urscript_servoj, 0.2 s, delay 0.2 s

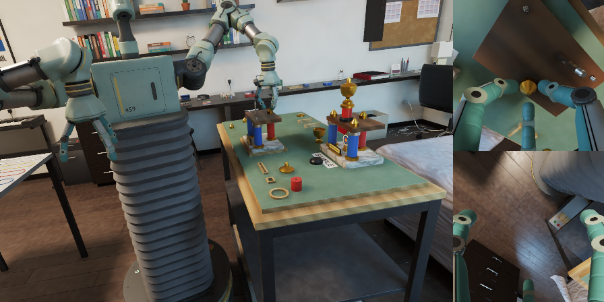R joints 96 38 -74 130 -119 127 139, 354 -147 233, 0 0 -100, 0 100 0, 142, tips 0 -82 147, 71 41 147, -71 41 147. L joints 40 144 -72 134 -86 63 -150, 90 525 198, 0 0 -100, -52 -85 0, 31, tips 0 23 147, 21 -12 147, -21 -12 147. Torso joints 384. Base. Camera 1116 -33 463, -88 29 -37, 35 93 -10
servoj([1.6691, 0.6673, -1.2963, 2.2698, -2.0768, 2.2151, 2.4287]) # right
rq_move(0) # right
set_thumb([0.000, -0.082, 0.147]) # right
set_index([0.071, 0.041, 0.147]) # right
set_middle([-0.071, 0.041, 0.147]) # right
servoj([0.7012, 2.5210, -1.2506, 2.3334, -1.4925, 1.1034, -2.6142]) # left
rq_move(199) # left
set_thumb([0.000, 0.023, 0.147]) # left
set_index([0.021, -0.012, 0.147]) # left
set_middle([-0.021, -0.012, 0.147]) # left
set_torso([0.384])
set_base([0.000, 0.000, 0.0000])

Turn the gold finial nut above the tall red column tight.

servoj([0.6553, 2.5319, -1.2550, 2.3352, -1.4589, 1.0458, -1.6078]) # left
rq_move(198) # left
set_index([0.020, -0.012, 0.146]) # left
set_base([0.000, 0.000, -0.0002])
